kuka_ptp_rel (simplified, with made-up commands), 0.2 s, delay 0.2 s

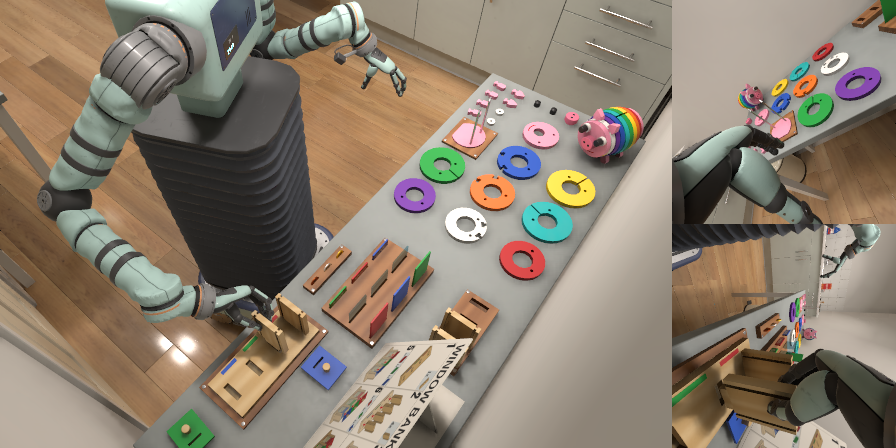R joints -35 32 28 109 113 -62 -106, 258 -474 109, 66 -23 -72, 40 92 6, 8, tips 12 30 104, 18 49 106, 3 51 105. L joints -8 6 -8 135 33 -106 41, 341 216 139, 0 0 -100, -100 0 0, 81, tips 13 10 103, 18 -89 104, 3 -90 105. Torso joints 341. Base. Camera 535 -814 1023, -18 54 -82, 96 28 -3

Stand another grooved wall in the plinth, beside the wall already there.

R: PTP_REL {A1 0.25, A2 -0.29, A3 -0.17, A4 -0.55, A5 -0.01, A6 -0.07, A7 -0.56}
R: GRIP(0.0)
